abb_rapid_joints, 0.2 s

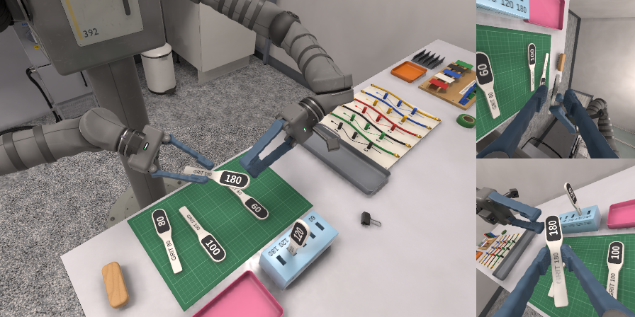R joints 56 46 -87 127 6 -51 -68, 529 -11 147, 73 60 -32, 48 -79 -38, 19. L joints 64 37 -64 76 147 -80 -142, 600 65 180, -7 -87 -49, -10 -48 87, 30. Camera 873 -235 650, -49 46 -74, 65 76 5
T_ROB_R: MoveAbsJ [56.2,46.2,-87.2,127.3,5.8,-51.4,-68.2], vmax, fine, tool0;
T_ROB_R: g_MoveTo 18.6;
T_ROB_L: MoveAbsJ [64.4,37.2,-64.3,75.9,146.8,-79.7,-142.2], vmax, fine, tool0;
T_ROB_L: g_MoveTo 29.7;

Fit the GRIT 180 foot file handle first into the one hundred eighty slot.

T_ROB_R: g_MoveTo 0.0;
T_ROB_L: MoveAbsJ [62.7,34.8,-63.5,75.8,143.6,-77.8,-141.9], vmax, fine, tool0;
